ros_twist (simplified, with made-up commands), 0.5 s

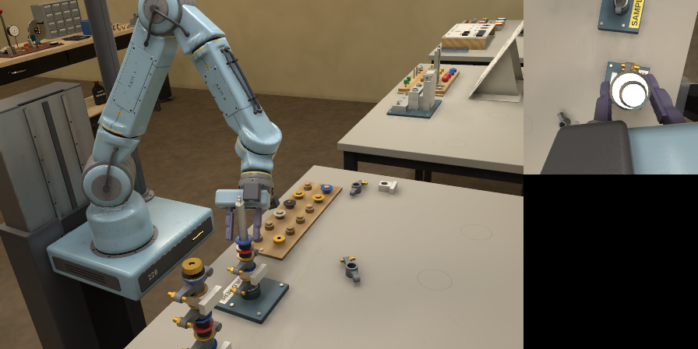R 466 -30 156, 22 -63 -74, -94 -34 0, 42. Base. Camera 911 -698 666, -47 77 -43, 87 49 -9

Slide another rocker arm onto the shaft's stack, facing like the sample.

twist: {linear: {x: -0.017, y: 0.065, z: 0.058}, angular: {x: 0.00, y: 0.00, z: 0.06}}
gripper: {position: 0.042}
cmd_vel: {linear: {x: 0.000, y: 0.000}, angular: {z: 0.000}}
